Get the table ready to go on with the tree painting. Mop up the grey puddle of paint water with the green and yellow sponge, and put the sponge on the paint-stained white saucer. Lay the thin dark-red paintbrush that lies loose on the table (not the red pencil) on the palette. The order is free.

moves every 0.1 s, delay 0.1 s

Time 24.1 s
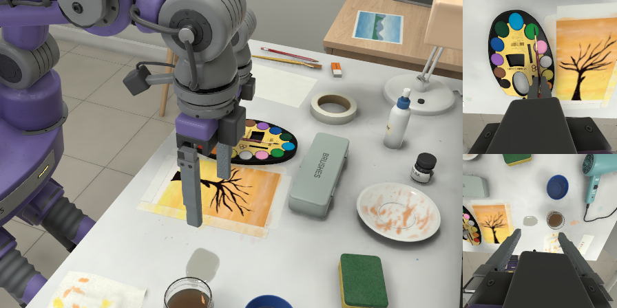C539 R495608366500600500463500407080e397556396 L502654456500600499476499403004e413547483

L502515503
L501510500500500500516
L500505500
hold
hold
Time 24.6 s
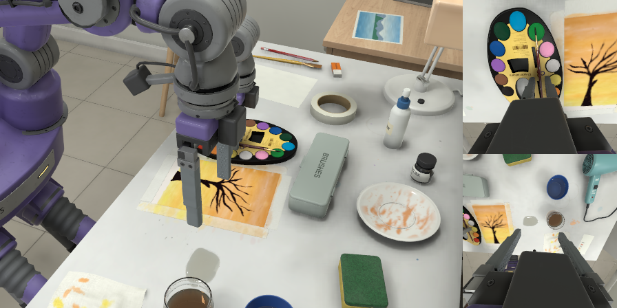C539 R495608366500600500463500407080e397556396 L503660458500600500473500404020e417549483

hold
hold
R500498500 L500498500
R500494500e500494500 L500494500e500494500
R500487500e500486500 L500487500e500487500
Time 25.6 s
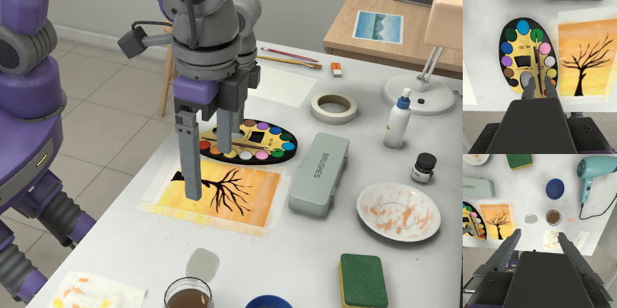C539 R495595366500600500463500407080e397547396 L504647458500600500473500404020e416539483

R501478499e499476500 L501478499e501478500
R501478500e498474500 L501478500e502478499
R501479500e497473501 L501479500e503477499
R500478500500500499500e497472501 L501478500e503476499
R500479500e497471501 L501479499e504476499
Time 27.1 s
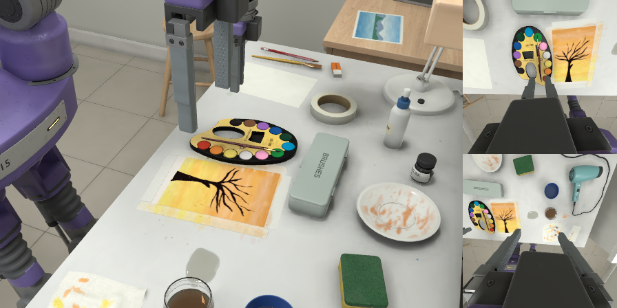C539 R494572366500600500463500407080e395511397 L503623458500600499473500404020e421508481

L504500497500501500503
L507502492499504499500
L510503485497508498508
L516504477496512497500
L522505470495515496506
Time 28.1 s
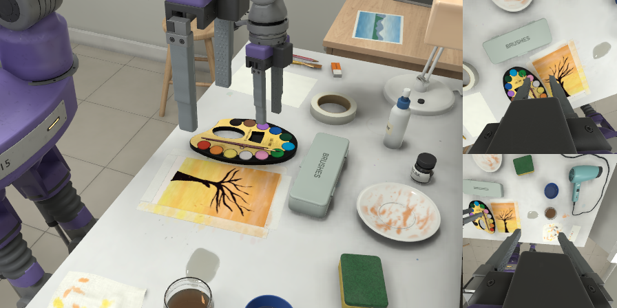C539 R494571366500600500463500407080e395511396 L519628436506599485437492423045e433514475

L523506466493517496506
L523506467494517495500
L523506467494517495506
L523505466493517496500
L523505466493517496506
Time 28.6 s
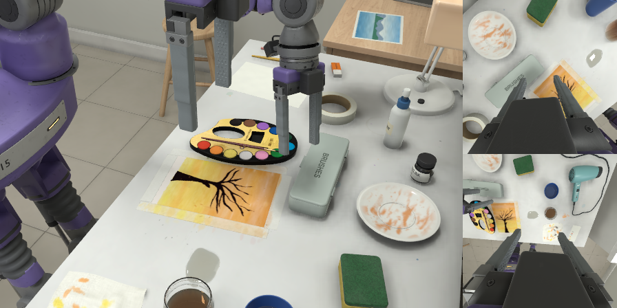C539 R494571366500600500463500407080e395511396 L532631418507596472415491448058e444522470

L522506467494517496500
L522506467494517496506
L522506467494517495500
L522506467493517495505
L522506466493517496500
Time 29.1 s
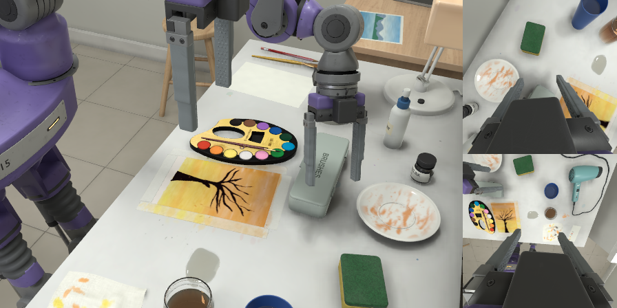C539 R495571366500600500463500407080e395511397 L545634400503591460402494479075e456534463

L521508465494517496505
L519514461494515496500
L515519459495513497500
L507523464497507498500
L501524471
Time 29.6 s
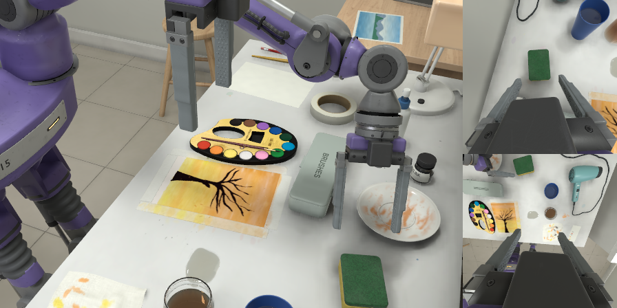C539 R495571366500600500463500407080e395511397 L555642380495587451400499508080e468556455

L499520480499500499500
L498514488
L500507495
hold
hold
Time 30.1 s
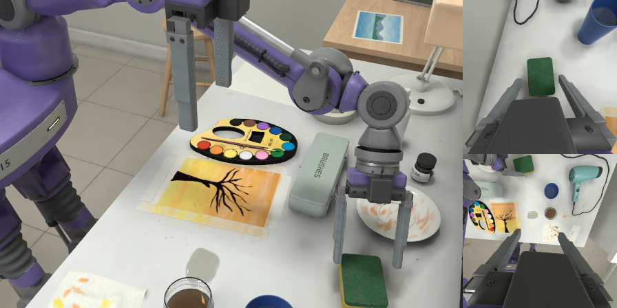C539 R495571366500600500463500407080e395511396 L554650372496587450400500508080e469567450

L499501500
L499506498
L498511496
L498515495
L499515495
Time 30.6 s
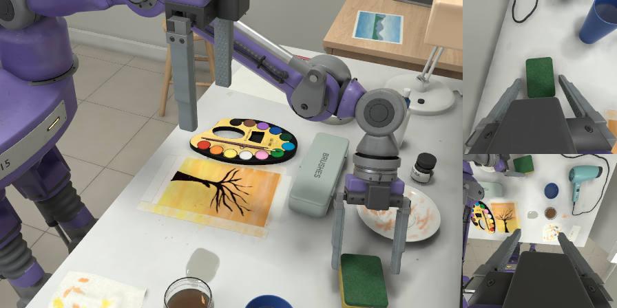C539 R495571366500600500463500407080e395511396 L554653371496587450400500508080e469568450

L499514495
L499512495
L500508497
hold
hold
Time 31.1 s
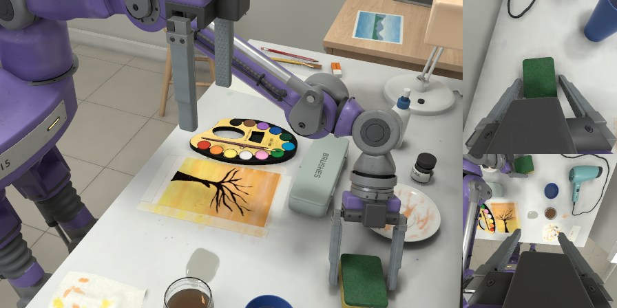C539 R495571366500600500463500407080e395511396 L554659369496587450400500508080e470574448

L500500500500500500467
L500500500
hold
hold
hold
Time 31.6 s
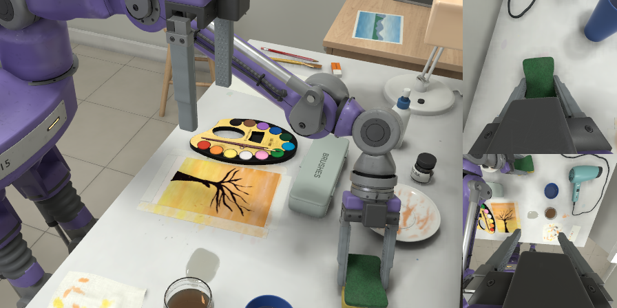C539 R495571366500600500463500407080e395511396 L554659369496587450400500508049e470574448

hold
L500499501
L500493503
L501487506
L501480510
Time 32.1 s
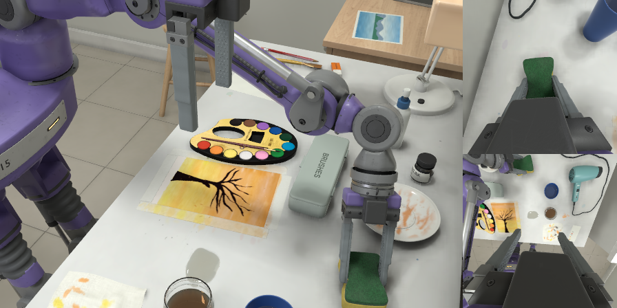C539 R495571366500600500463500407080e395511396 L554657370496587450400500508048e470572448

L501476512
L501478511
L501484508
L501491504
hold
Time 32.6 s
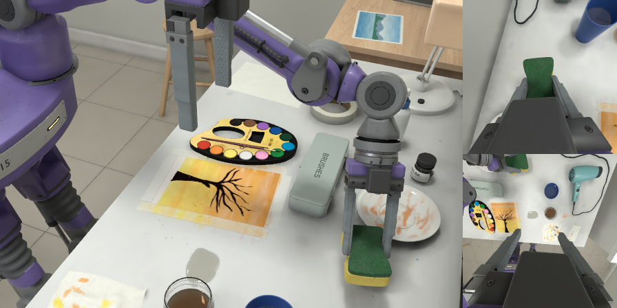C539 R495571366500600500463500407080e395511396 L554647375496587450400500508048e469563451

L500500500
hold
L498500500
L489500501
L477500502500499500500
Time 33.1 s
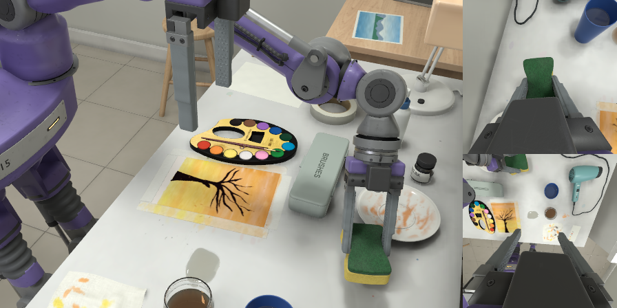C539 R495571366500600500463500407080e395511396 L553647375496587450400500508048e469562452

L462500503500498500500
L452500503500498500500
L447500503501498500500
L446501504501498501500
L445501504500498501500
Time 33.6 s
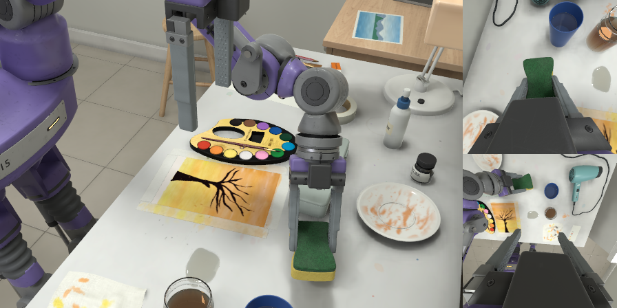C539 R495571366500600500463500407080e395511396 L530647376499587450400501504048e459543453

L446500505
L446500504500498500500
L446502504
L449508504501498501500
L456516503
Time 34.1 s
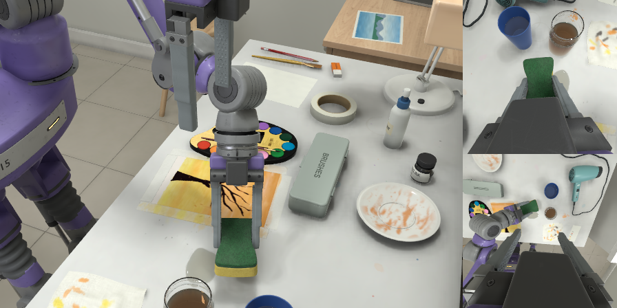C539 R494571366500600500463500407080e395511396 L501648378500586450400501500048e445529454

L474522501
L491525501
L499522500500500500500
L500516500
L496508499
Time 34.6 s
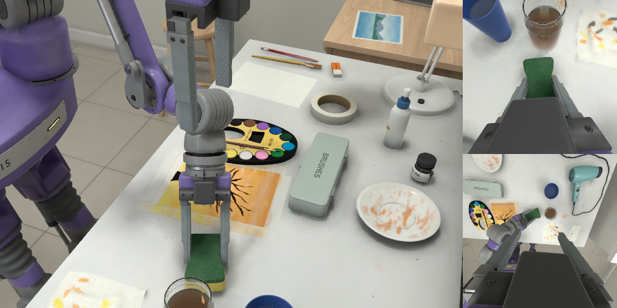C539 R495571366500600500463500407080e395511396 L491659378501587450400500499048e445531450

L492503498
L490502499
L492501502
L497501504
L502501505
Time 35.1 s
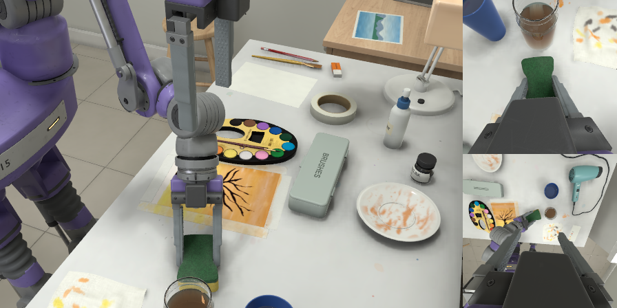C539 R495571366500600500463500407080e395511396 L488660378501587450400501499048e445532449

L507501503
L510501502
L512501500
L511501498
L508501496
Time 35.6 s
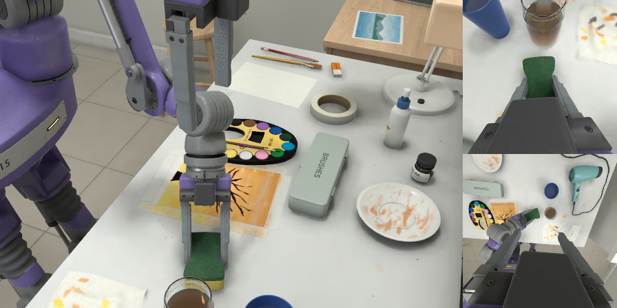C539 R494571366500600500463500407080e395511396 L491660379500587450400500499048e446533449

L505499495
L505492497
L508484500
L515477506
L523474510500499500500
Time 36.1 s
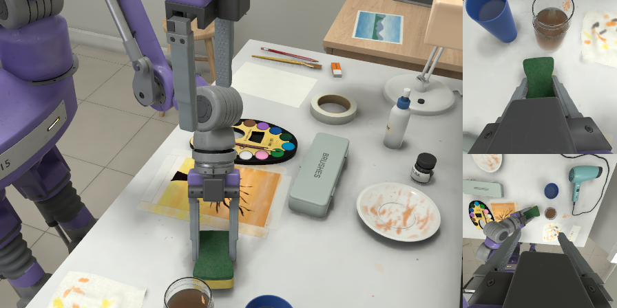C539 R495571365500600500463500407080e395511396 L495655379500587450400500499048e446531451

L531478513
L533484513
L528489511499499500500
L520493508
L510496504
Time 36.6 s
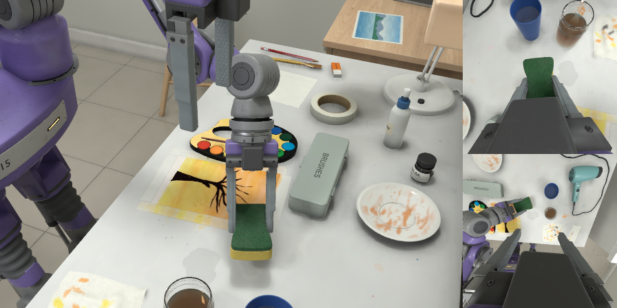C539 R495571366500600500463500407080e395511396 L510646385501587450400500498048e447528457

hold
hold
hold
L509501504500497500500
L520500509500493500500
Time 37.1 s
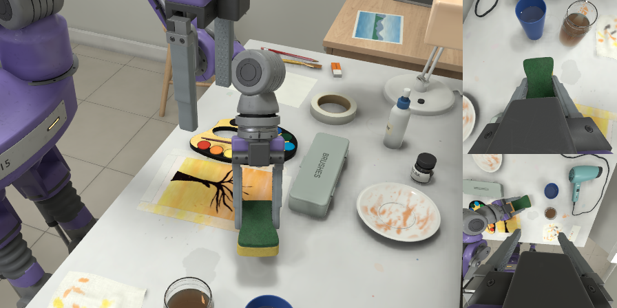C539 R495571366500600500463500407080e395511396 L512645386501586450400500497048e447528458

L532500513500489500500
L541500516500486500500
L546500518501484500500
L548500520501484500500
L548500520500484499500
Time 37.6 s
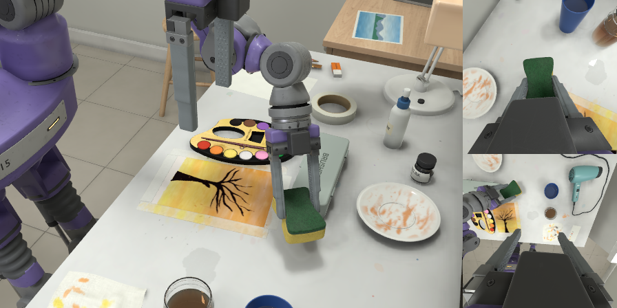C539 R495571366500600500463500407080e395511396 L532645394513587452404500474048e452531460

L548500520500484499500
L548500520500483500500
L547500520500483500500
L547501519500484499500
L547502519500484499500
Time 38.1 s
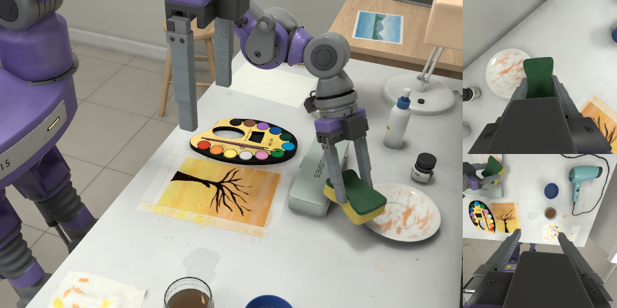C539 R495571366500600500463500407080e395511396 L558645406527587458416500446048e460538463

L545508513500486499500
L540515507500488499500
L528520498
L515521493500498500500
L506517493
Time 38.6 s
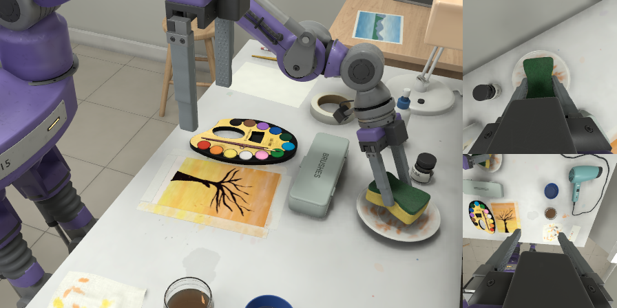C539 R495571366500600500463500407080e395511396 L578652410535587464428500430048e469552463

L502511497500500500530
L500505499
hold
hold
hold
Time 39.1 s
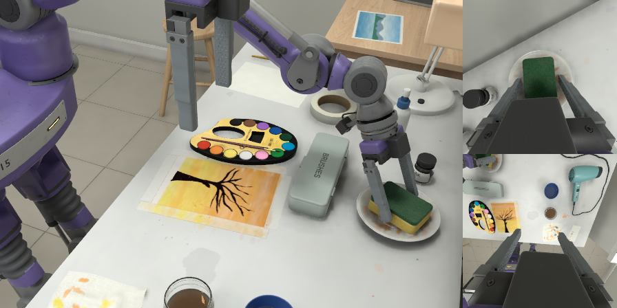C539 R495571366500600500463500407080e395511396 L579657409535587464428500430078e471557462

hold
L496492504
L492483509
L486474515
L481470520
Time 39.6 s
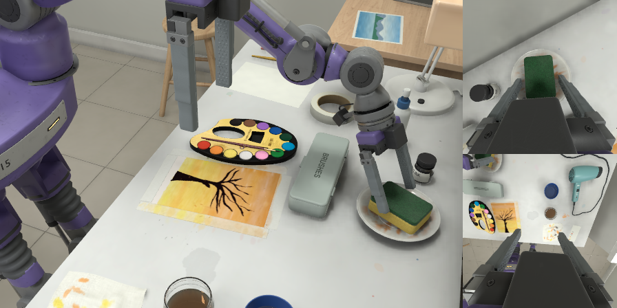C539 R495571366500600500463500407080e395511396 L576652411535587464428500430078e469553463

L477470525
L474472528
L473474528
L475477526
L480482521
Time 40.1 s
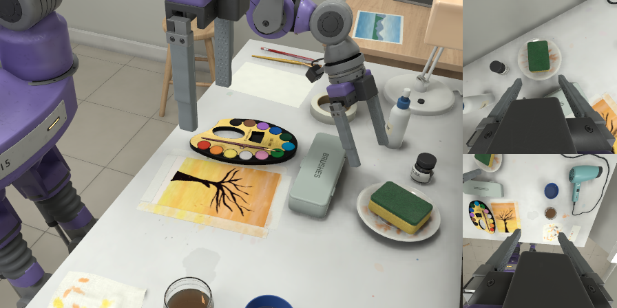C539 R495571366500600500463500407080e395511396 L563636425535587464428500430078e458533470

L486488515
L493494508
hold
hold
hold
